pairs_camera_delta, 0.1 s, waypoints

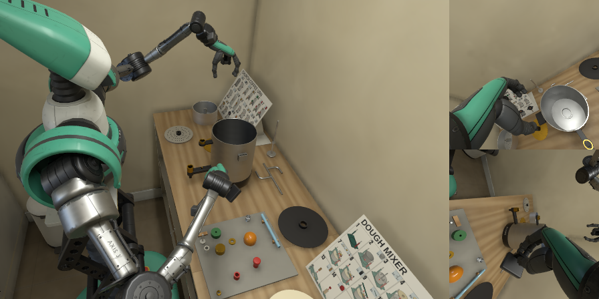R 3 131 1023, 49 39 78, -60 -50 63, 1, tips 15 38 124, 24 55 125, 6 54 125, -10 43 56, -22 41 51. L 2 -301 1185, -3 80 59, -94 18 -29, 66, tips 15 -6 125, 24 -87 125, 6 -87 126, -10 -40 66, -21 -39 60. Base. Camera 1034, 6 -77 -64

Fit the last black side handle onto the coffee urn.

R: position x=+0 y=-1 z=+0 rotation rx=-0.1 ry=+0.0 rz=+0.1 grip=-1 thumb thumb_x=+1 thumb_y=+13 thumb_z=-4 index index_x=-1 index_y=-6 index_z=-2 middle middle_x=-1 middle_y=-8 middle_z=-4 ring ring_x=+0 ring_y=-1 ring_z=+0 little little_x=+0 little_y=+0 little_z=+0 | L: position x=-1 y=+0 z=+0 rotation rx=+0.5 ry=+0.0 rz=+0.0 grip=+1 thumb thumb_x=+0 thumb_y=+0 thumb_z=+0 index index_x=+0 index_y=+0 index_z=+0 middle middle_x=+0 middle_y=+0 middle_z=+0 ring ring_x=+0 ring_y=+0 ring_z=+0 little little_x=+0 little_y=+0 little_z=-1 | base forward=-34 left=-74 turn_left=+0.4
